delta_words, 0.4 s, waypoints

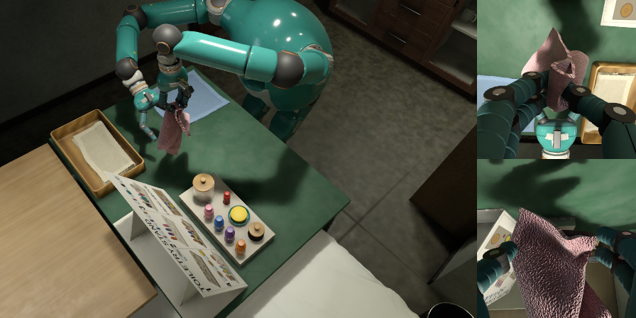R -202 946 791, 54 59 -59, 74 0 67, 80, tips 0 -49 145, 12 48 147, -12 48 146. L -147 782 742, -1 100 0, -74 -1 -67, 0, tips 0 10 146, 12 -5 147, -12 -5 148. Base. Camera 1057, 4 81 58, 100 -5 0

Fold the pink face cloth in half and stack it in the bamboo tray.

R open 1t500499500i500500500m500500500 L right 0t500476487i500517491m500521489
